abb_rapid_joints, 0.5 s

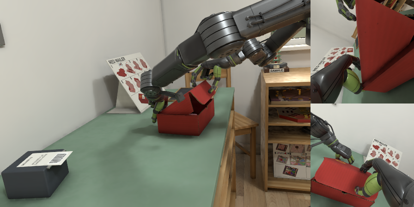R joints 42 29 -73 124 -8 -88 89, 456 -33 924, 38 20 -90, 92 -15 36, 52, tips 15 14 125, 23 80 126, 6 82 125, -10 40 65, -21 39 58. L joints 73 20 -105 47 -23 38 66, 621 51 831, 35 -23 -91, 6 97 -23, 46, tips 15 -16 124, 24 -77 126, 6 -77 125, -10 -40 66, -21 -39 60. Torso joints 453. Base. Camera 244 954 1132, 38 -89 -25, -93 -37 -10
T_ROB_R: MoveAbsJ [42.0,29.0,-73.3,124.3,-8.0,-87.8,88.8], vmax, fine, tool0;
T_ROB_R: g_MoveTo 51.5;
T_ROB_R: Set_thumb [14.9,14.3,124.5];
T_ROB_R: Set_index [23.4,79.8,125.6];
T_ROB_R: Set_middle [6.3,81.8,125.2];
T_ROB_R: Set_ring [-9.6,40.3,64.6];
T_ROB_R: Set_little [-21.0,38.9,58.4];
T_ROB_L: MoveAbsJ [73.3,19.9,-105.5,47.3,-23.2,37.9,66.4], vmax, fine, tool0;
T_ROB_L: g_MoveTo 46.0;
T_ROB_L: Set_thumb [15.0,-16.0,123.9];
T_ROB_L: Set_index [23.5,-77.0,125.7];
T_ROB_L: Set_middle [6.4,-77.2,125.3];
T_ROB_L: Set_ring [-9.5,-39.7,65.9];
T_ROB_L: Set_little [-21.4,-39.0,59.9];
Set_torso [452.9];
Set_base [0.0,0.0,0.0];

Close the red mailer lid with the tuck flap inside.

T_ROB_R: MoveAbsJ [39.9,30.0,-78.5,122.3,-22.8,-83.8,93.6], vmax, fine, tool0;
T_ROB_R: g_MoveTo 27.7;
T_ROB_R: Set_thumb [15.5,23.3,123.1];
T_ROB_R: Set_index [23.4,74.0,124.8];
T_ROB_R: Set_middle [6.3,74.9,124.6];
T_ROB_R: Set_ring [-9.6,41.2,62.0];
T_ROB_R: Set_little [-21.0,39.9,56.4];
T_ROB_L: MoveAbsJ [73.4,19.7,-105.5,47.1,-23.1,38.1,66.5], vmax, fine, tool0;
T_ROB_L: g_MoveTo 46.2;
T_ROB_L: Set_thumb [15.1,-15.8,124.0];
T_ROB_L: Set_index [23.5,-76.6,125.2];
T_ROB_L: Set_middle [6.4,-77.8,125.2];
T_ROB_L: Set_ring [-9.5,-39.6,65.8];
T_ROB_L: Set_little [-20.4,-39.0,59.5];
Set_base [0.1,0.1,0.0];
